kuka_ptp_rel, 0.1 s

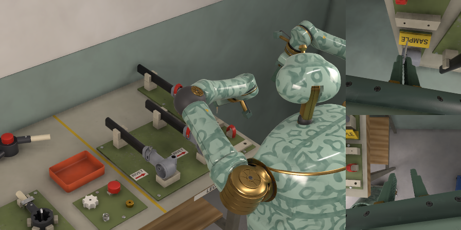R joints 122 79 -91 113 -119 103 -13, 504 -388 167, 33 9 -94, 26 -97 0, 30. L joints 120 -9 -106 85 -140 80 -110, 569 -152 115, 66 -17 -73, 23 97 -3, 6. Torso joints 213. Base. Camera -529 1110 1249, 59 -56 -59, -66 -75 5

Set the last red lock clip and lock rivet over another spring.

L: PTP_REL {A1 0.97, A2 0.59, A3 0.43, A4 0.24, A5 1.29, A6 2.64, A7 1.06}
L: GRIP(0.0)
